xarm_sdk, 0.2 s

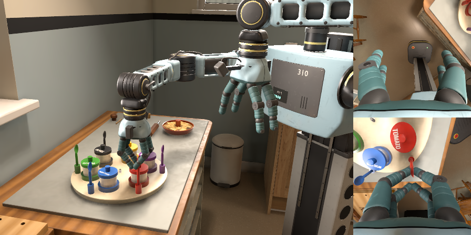R 587 -102 146, 0 0 -100, -76 65 0, 0, tips 18 -8 131, 19 8 131, -19 5 130, -19 -5 130. L 411 141 335, 0 0 -100, 0 -100 0, 112, tips 19 66 131, 19 -66 131, -19 -66 131, -19 66 131. Base. Camera 864 659 561, -44 -83 -33, -89 46 2
right.set_servo_cartesian([586.6, -102.0, 146.0, 179.7, 0.0, -130.3])
right.set_gripper_position(0)
right.move_thumb(18.3, -7.7, 130.6)
right.move_index(18.6, 7.7, 131.2)
right.move_middle(-18.6, 5.4, 129.9)
right.move_ring(-18.6, -5.4, 129.9)
left.set_servo_cartesian([411.1, 140.6, 334.6, -180.0, 0.1, 0.0])
left.set_gripper_position(850)
left.move_thumb(18.6, 66.1, 131.0)
left.move_index(18.6, -66.1, 131.0)
left.move_middle(-18.6, -66.1, 131.0)
left.move_ring(-18.6, 66.1, 131.0)
base.move(0.0, 0.0, 0.0)

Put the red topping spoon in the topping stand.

right.set_servo_cartesian([587.1, -102.2, 133.4, 179.7, 0.0, -130.3])
right.move_thumb(18.3, 4.9, 124.4)
right.move_index(18.6, -12.8, 120.1)
right.move_middle(-18.6, -11.3, 120.4)
right.move_ring(-18.6, 11.3, 120.4)
left.set_servo_cartesian([411.1, 140.5, 334.6, -179.9, 0.1, 0.0])
base.move(0.2, -0.1, 0.0)
